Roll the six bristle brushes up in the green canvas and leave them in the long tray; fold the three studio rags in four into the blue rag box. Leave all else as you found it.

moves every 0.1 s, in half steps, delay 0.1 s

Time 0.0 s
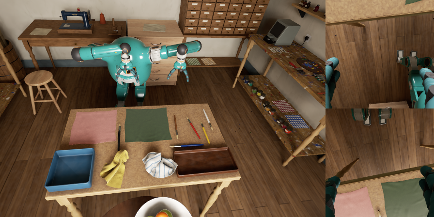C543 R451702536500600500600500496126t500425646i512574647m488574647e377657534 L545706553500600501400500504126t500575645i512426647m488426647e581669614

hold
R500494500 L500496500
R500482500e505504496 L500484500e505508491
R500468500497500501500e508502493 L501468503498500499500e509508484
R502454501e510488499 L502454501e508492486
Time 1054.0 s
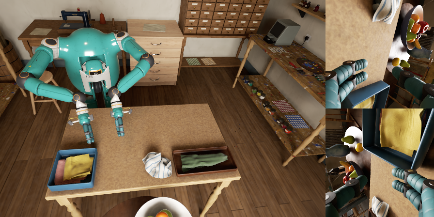C543 R418713407528567431478574563040t500471645i512528646m488528647e332663467 L458713421521567429522426437040t500529646i512472647m488472647e492655519

B513540484
B513541483
B513541483
B513541483
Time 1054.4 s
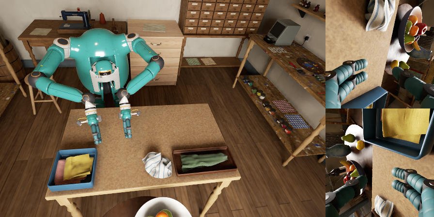C543 R428713406525567430482574564040t500471645i512528646m488528647e345663471 L469713418517567428519426436040t500529646i512472647m488472647e508655515

B513540483
B513540483
B513540483
B512539484
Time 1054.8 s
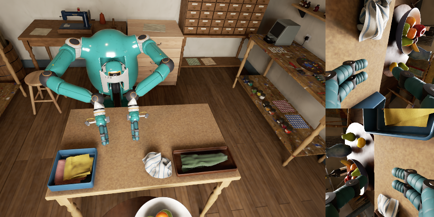C543 R438713404521567429485574565040t500471645i512528646m488528647e358663474 L479713414514567427515426435040t500529646i512472647m488472647e523655509

B512538484
B512538485
B512537485
B511536485
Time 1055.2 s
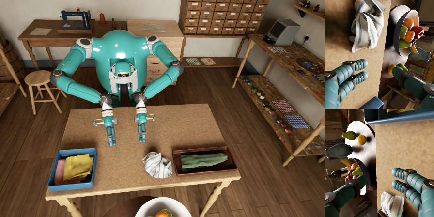C543 R446713403518567428488574566040t500471645i512528646m488528647e368663475 L488713411511567426513426434040t500529646i512472647m488472647e534655505

B511535485
B511534486
B511533486
B510532487
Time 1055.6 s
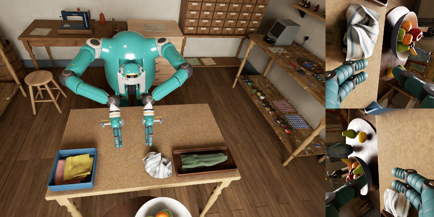C543 R456713401514567427491574566040t500471645i512528646m488528647e382663477 L498713407507567426509426434040t500529646i512472647m488472647e549655497

B509530488
B509529488
B509528488
B508526489
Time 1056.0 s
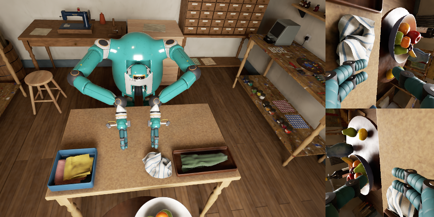C543 R462713399512567427493574567040t500471645i512528646m488528647e390663477 L504713403504567426507426434040t500529646i512472647m488472647e557655493

B508524490
B507523491
B507521491
B506519492
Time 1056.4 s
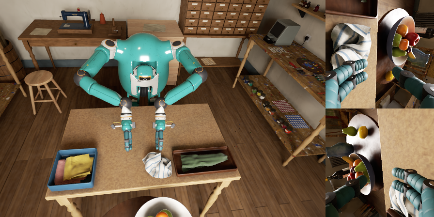C543 R468713397509567426495574567040t500471645i512528646m488528647e400663478 L511713400502567426505426433040t500529646i512472647m488472647e568655487

B505518493
B505516494
B505514494
B504512495
